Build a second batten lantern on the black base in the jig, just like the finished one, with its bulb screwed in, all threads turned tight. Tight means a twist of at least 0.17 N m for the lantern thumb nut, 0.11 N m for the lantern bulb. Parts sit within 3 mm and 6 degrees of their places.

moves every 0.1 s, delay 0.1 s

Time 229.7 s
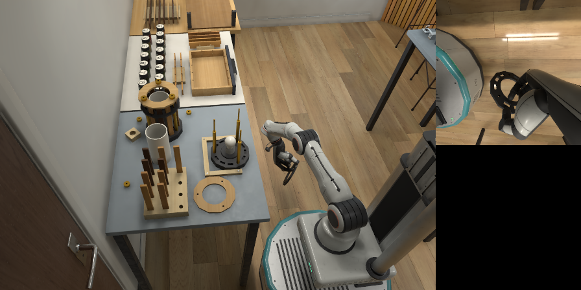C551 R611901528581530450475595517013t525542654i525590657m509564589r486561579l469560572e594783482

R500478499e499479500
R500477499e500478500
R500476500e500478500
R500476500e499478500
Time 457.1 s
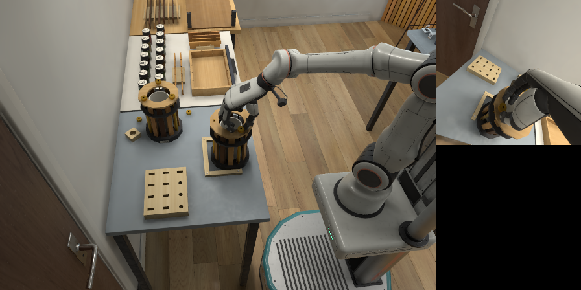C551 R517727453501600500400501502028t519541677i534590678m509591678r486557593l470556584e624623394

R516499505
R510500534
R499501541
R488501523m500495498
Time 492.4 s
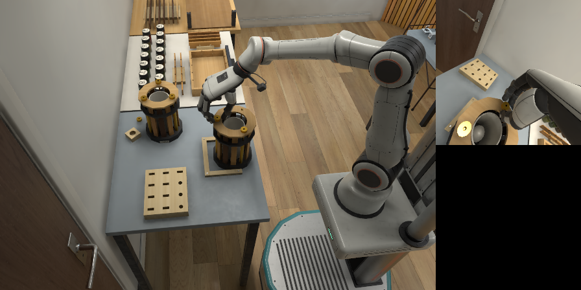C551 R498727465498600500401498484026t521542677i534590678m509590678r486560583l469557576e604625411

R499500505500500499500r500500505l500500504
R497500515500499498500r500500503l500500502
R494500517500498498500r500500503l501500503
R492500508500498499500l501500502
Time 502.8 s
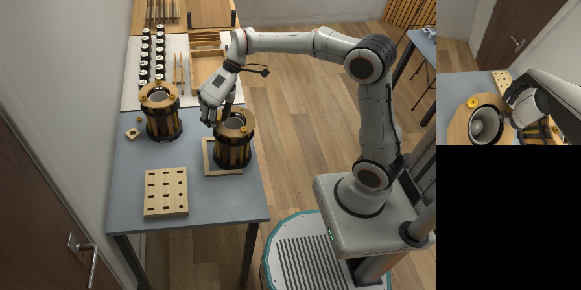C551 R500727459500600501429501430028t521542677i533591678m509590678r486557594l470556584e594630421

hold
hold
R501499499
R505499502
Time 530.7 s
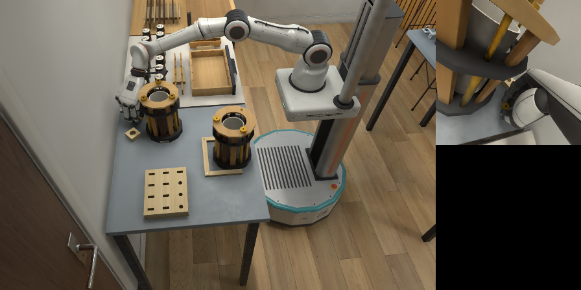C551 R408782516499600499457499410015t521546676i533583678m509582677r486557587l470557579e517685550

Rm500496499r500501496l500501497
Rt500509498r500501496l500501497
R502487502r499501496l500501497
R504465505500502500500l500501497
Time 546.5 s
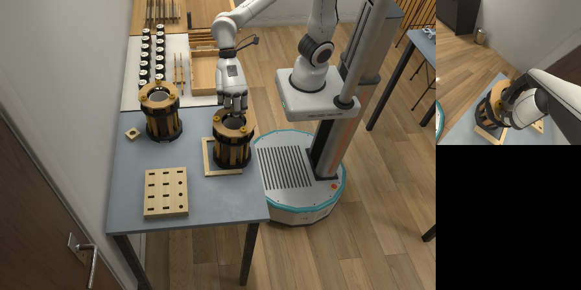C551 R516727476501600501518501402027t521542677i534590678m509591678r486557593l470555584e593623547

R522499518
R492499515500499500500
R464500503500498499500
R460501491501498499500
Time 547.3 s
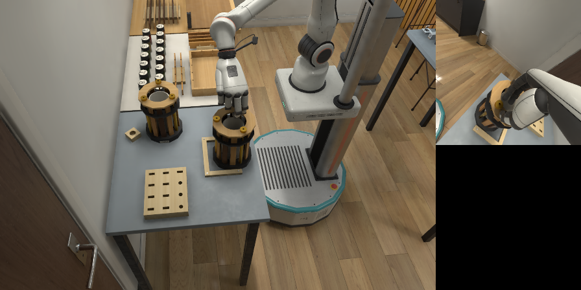C551 R517727476501600501522501402027t521542677i534590678m509591678r486557593l470555584e592623547

R520499518499498500500
R491499514
R464500501501499499500
R461501490501499499500
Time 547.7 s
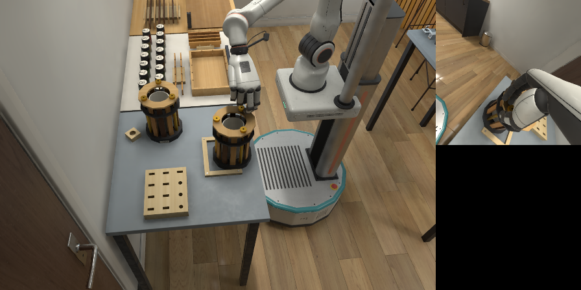C551 R524727482499600500524500403028t521542677i534590678m509593679r486557593l470555584e600623551

R482501484
R511499489500499500500
R535498500500498501500
R536499508
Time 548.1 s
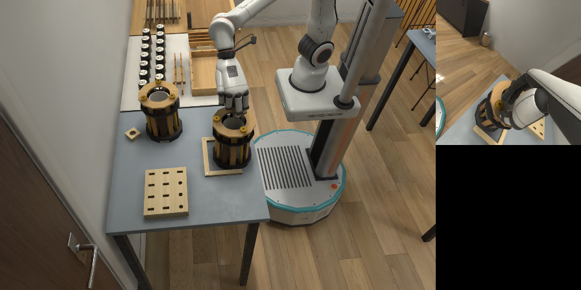C551 R517727476501600501526501403027t521542677i534590678m509591678r486557593l470555584e591624546

R521499505
hold
hold
hold
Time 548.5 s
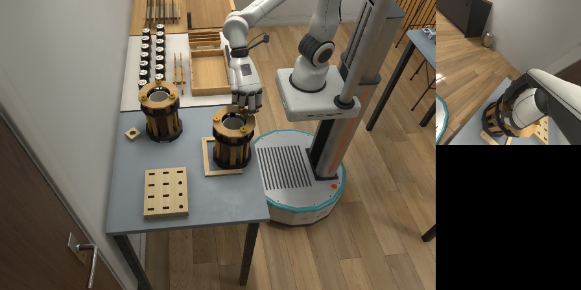C551 R526727478499600501527501404027t521542677i534590678m509591678r486557593l470555584e599623550

hold
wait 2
R500500502
hold
hold
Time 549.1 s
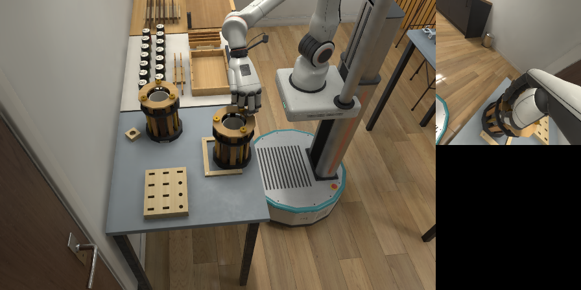C551 R526727478500600501527501404027t521542677i534590678m509591678r486557593l470555584e599623550

hold
R499499510
R495499517500499500500
R476499508
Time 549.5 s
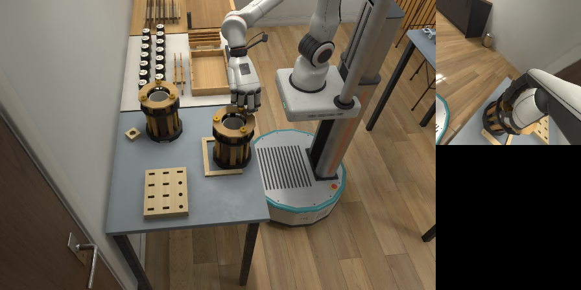C551 R525727481500600501527501404027t521542677i534590678m509591678r486557593l470555584e599623550

R460500493500498500500
R469501485
R495501484500499500500i499496499
R525499495500499501500
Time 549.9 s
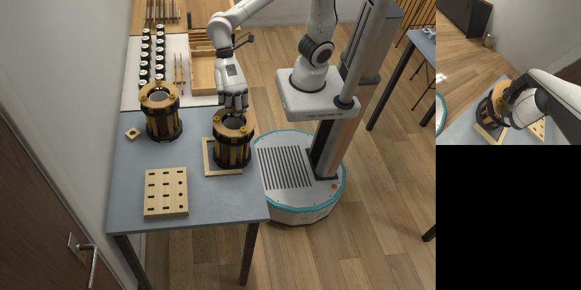C551 R514727477501600501529501404027t521542677i534591678m509591678r486557593l470555584e589624546

R540498508
R529498518499499501500
R506499518
R476500506500498499500
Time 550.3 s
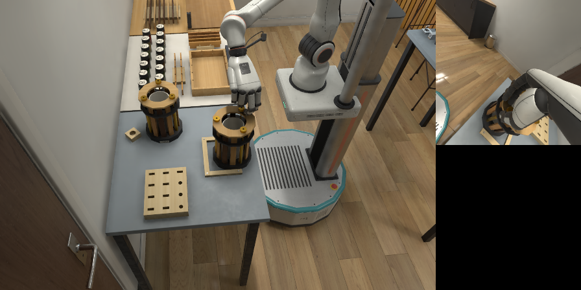C551 R526727481499600500531501405027t521542677i534590678m509591678r486557593l470555584e598623550

R459500493
R470501489501499499500
R496501492500499500500
R514499499499498501500i499496499
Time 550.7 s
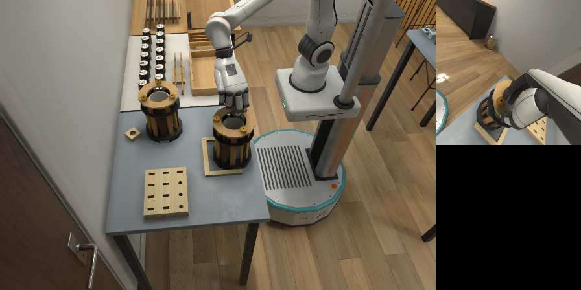C551 R515727478501600501533501406028t521542677i534592678m509591678r486557593l470555584e588624545

R518499506498498501500i500499500
R511500506
R504500503i500501500
hold
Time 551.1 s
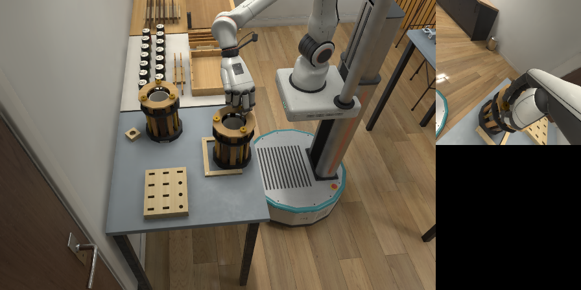C551 R520727479499600499535499406027t521542677i534590678m509591678r486557593l470555584e592623547

hold
hold
R500499501500499499500
Rt500503500i500498500m500497500
R500500501500500499500t500505500i500496500m500495500
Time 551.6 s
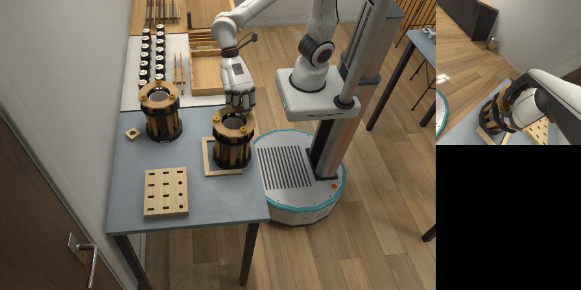C551 R520727479500600499536499407027t521543677i533591678m509591678r486557593l470555584e591623547

Rt500505500m500495500
Rt500505500i500496500m500495500
Rt500505500i500496501m500499500
Rt500500499i500496500m500500499
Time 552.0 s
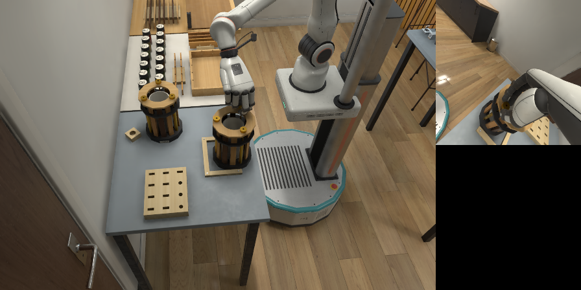C551 R520727479501600499536499407019t522547677i533587678m509587679r486557593l470555584e591624547

R501500501t500508498i499497499m500495498
Rt502522492i498491496m499487495r500500497l500501497
Rt503529490i498489495m499485494r500500496l501500496
Rr500500496l501501496
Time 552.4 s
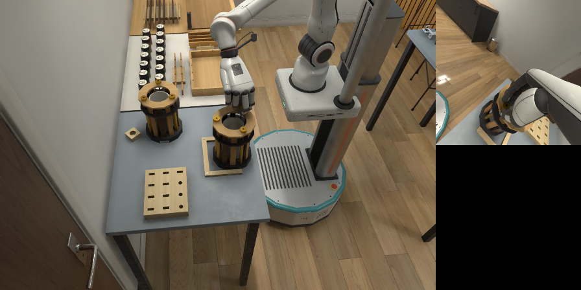C551 R520728479501600499536499407015t521548676i533585678m509585678r486557592l470556583e591624547

Rt503528490i498488496m499486494r500500496l501501496
Rm499485494r500500496
Rt503529490r500501496l500501497
Rt503530489i498487495m499485493r500501496l500501497
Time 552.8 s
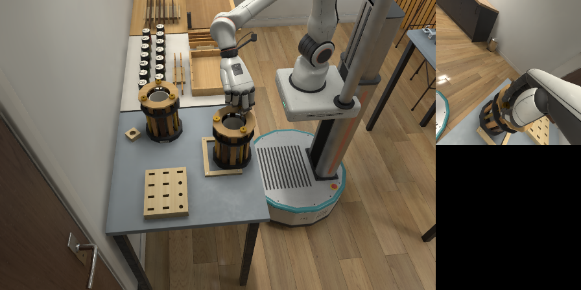C551 R520728479501600499536499407014t522549676i533585678m509585678r486557587l470557578e591624547

Rm499484493r500501496l500501497
R500499500500501500500t503531488i498486495r499501496l500501497
R500499500500507500500t503532487r499501497l500501497
R501499501499514500500t503533487i497486495m500483492r499501497
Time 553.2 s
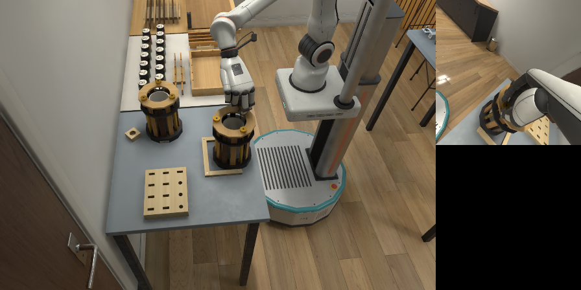C551 R520728479501600499534499406014t522549676i534584677m508585678r486558582l470558574e591624547

R501499501499518500500t504535486i497485495r500502498
R501499500500518500500t505537485i497484494m499481491
R501499500500518501500r500502499
R500499501500516501500
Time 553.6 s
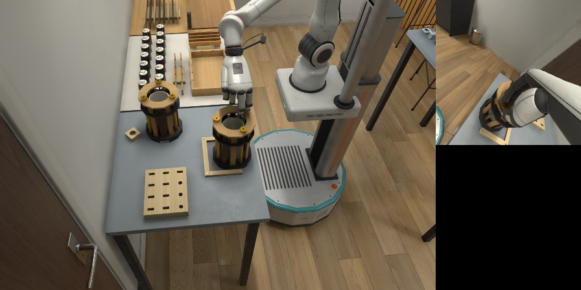C551 R520728479502600499509499400012t519550676i534582677m509585678r486560580l469559573e598623550

R500499500500510501500
R500499500
Rt510536485
R500499500499500500500
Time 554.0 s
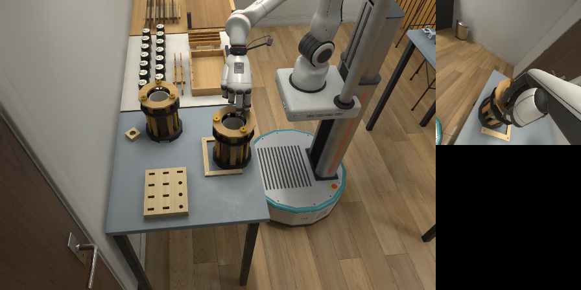C551 R520728479501600499497499400011t517551676i535582677m508584678r486561580l469559572e603623552

hold
hold
R500499500500508500500
R500499500500516500500t512536485i496486494
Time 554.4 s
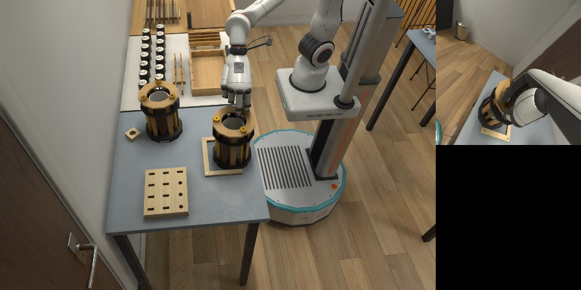C551 R520728479501600499495499400011t517551676i535582677m508584678r486561580l469559572e603623552

R500499500500520501500
R500499500500520501500
R499499500501520501500
R499499500501520500500t517536485m500480491
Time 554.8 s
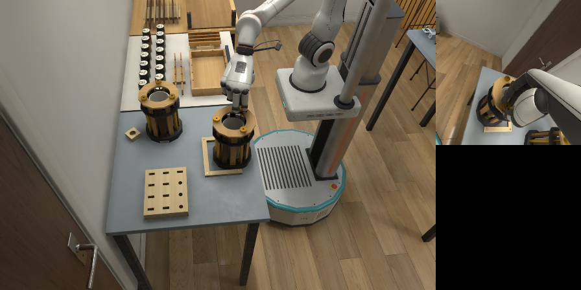C551 R521728479501600499471499404010t514551675i534581676m508585678r486561580l469559572e611623556

R499499501500520501500
R499499502500520501500t521536485m499479490
R499499502501520500500
R498500502501519500500t524536485m498477489
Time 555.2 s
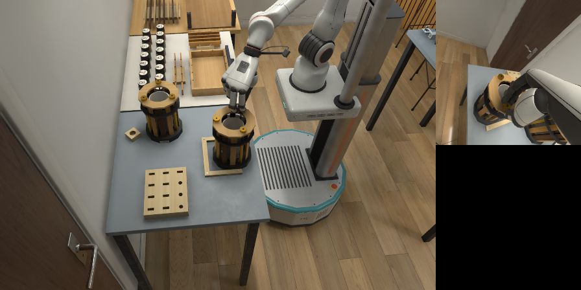C551 R521727479500600499442499418010t510552675i534580676m510587678r486561580l469559572e617625561

R498500502500513501500
Rt527536485
Rt525536484i496484494m498481491
Ri495481493m498485493
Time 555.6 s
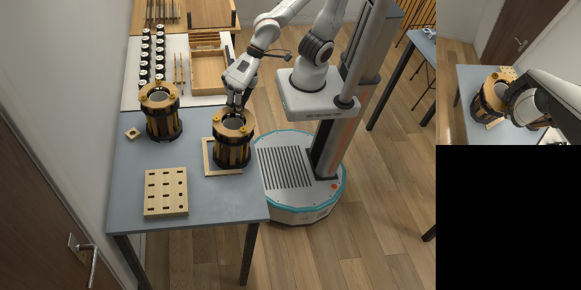C551 R520727479499600499431499427009t515552675i535584677m510580676r486561580l469559572e619625563

Rt517531488i496484494m498488494
Rt509513497i498493498m500495498
Rt500499500i501500500m501501500
Rt501499500i500501500m501501500
Rt501498500i500502500m501502500
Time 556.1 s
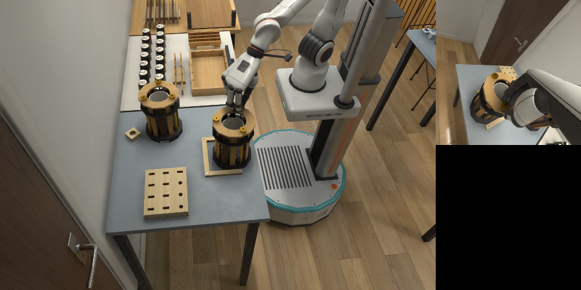C551 R520727479499600499431499427012t513550676i535585677m509582677r486561580l469559572e619625563

R502500500501501499500t502498500i500502500m501502500
Rt502495500i500505500m501505500r500500501l500500501
R502500500500500500500t506490500i500510500m500510500r500496504l501497504
Rt507490501i499508501m499511501r500497509l501497508
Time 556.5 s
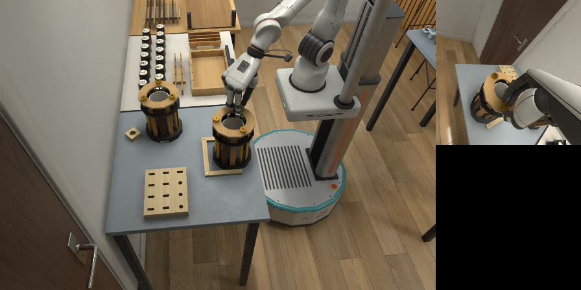C551 R520727479500600500430499428020t514546675i535589677m510586677r486560580l469559573e618625563

Rt505495501i499503501m499509501r500499506l500498505
Ri499498500m499502501r500500504l500499503
Rm500498501r500500503l500500502
Rt501501500m500497500
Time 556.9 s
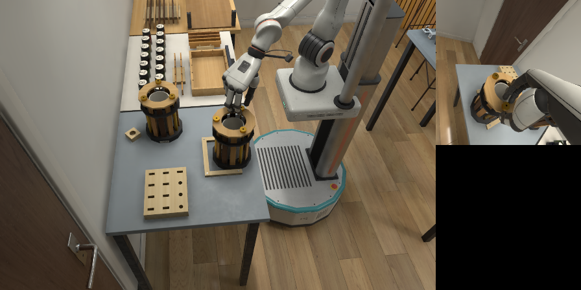C551 R521727479499600499430499428034t520539676i534594678m509595678r486558588l469556579e619625564

Rr500500503l501500502
Rr500500503l501500502
R500498501r500500503l501500503
R502484501501500501500r500500503
R504467500502501502500l500500502
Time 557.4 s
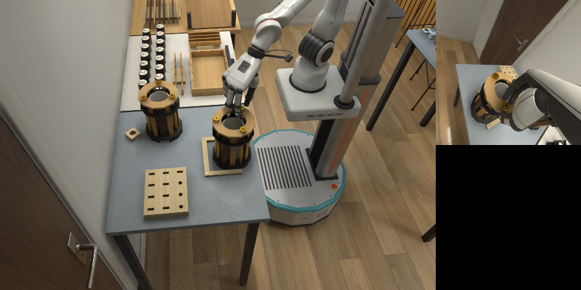C551 R521727479499600500431499428032t521540676i534593678m509592678r486557592l470556583e619625564

R509470499504503504500
R514487497507504506500
R516498495508504508500
R516499495508504509500
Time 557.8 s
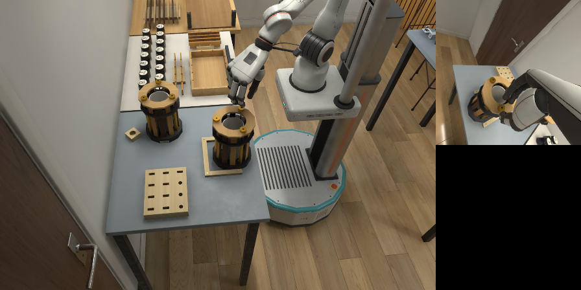C551 R524717479493600505428499431032t521540676i534593678m509592678r486557594l470556585e622627571

R517499495509505510500
R518500495510505510500
R519500494510505511500
R520500494511505511500
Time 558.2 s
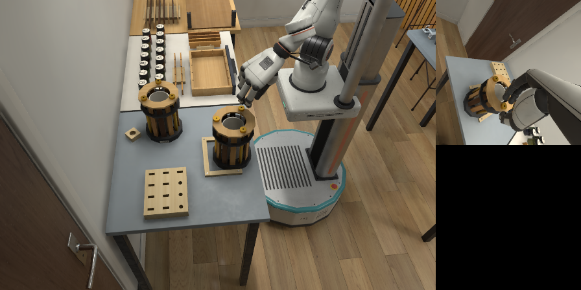C551 R531717477479596519424496436032t521540676i534593678m509592678r486557594l470556585e617628577

R520500494511506511500
R520501493511506511500
R520502494512506511500
R520502495512506511500
